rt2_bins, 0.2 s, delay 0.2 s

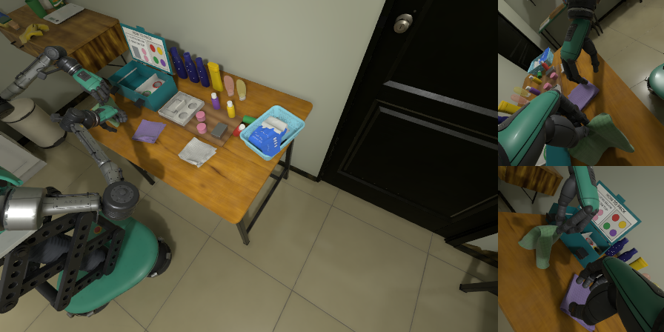R 501 -34 824, 14 5 -99, 93 34 15, 34, tips 15 22 125, 21 71 125, 4 71 125, -13 71 122, -27 73 109. L 562 101 850, -1 1 -100, -1 100 1, 0, tips 15 -40 124, 23 -52 126, 5 -50 124, -12 -47 122, -28 -49 109. Base. Camera 229 -888 1528, 42 30 -86, 48 -87 -7

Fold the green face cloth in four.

0 128 128 128 128 128 128 166 128 128 128 128 128 128 128 128 128 128 128 128 128 128 128 128 128 128 128 128 128 255 128 128 128 128 128 128 128 128 128 128 128 128 128 128 128 128 128 128
